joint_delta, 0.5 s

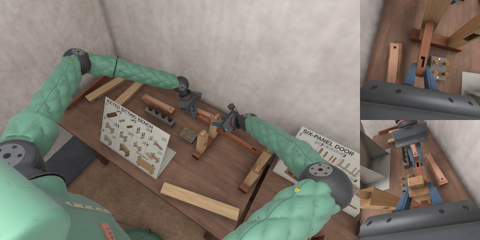R joints 93 15 -132 78 0 31 78, 833 115 184, -10 76 -64, 99 12 0, 40. L joints 75 49 -103 88 107 -46 -56, 817 253 124, 6 -49 -87, -99 -13 0, 20. Torso joints 873. Base. Camera 234 -222 1193, 38 40 -83, 71 -70 -1

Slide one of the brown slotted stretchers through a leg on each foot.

R500500500500500501500460 L509486487505495512524480 B500500500
